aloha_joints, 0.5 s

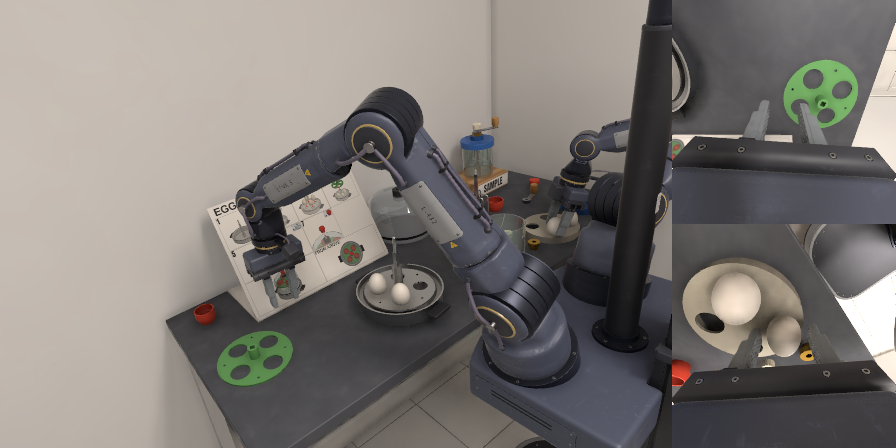R joints -66 -49 -83 134 -66 60 -32, 272 -335 41, 18 22 -96, -77 64 1, 58. L joints 3 24 -22 87 -11 63 -27, 462 399 142, 0 0 -100, 15 99 0, 36. Torso joints 516. Camera -281 753 688, 74 -51 -44, -62 -77 -15
[0.047, 0.412, -0.383, 1.523, -0.190, 1.104, -0.471, 0.33, -1.145, -0.863, -1.449, 2.346, -1.151, 1.039, -0.551, 0.52, 0.516]

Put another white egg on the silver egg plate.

[0.046, 0.411, -0.383, 1.523, -0.190, 1.105, -0.471, 0.33, -1.154, -0.865, -1.459, 2.349, -1.167, 1.033, -0.539, 0.43, 0.516]
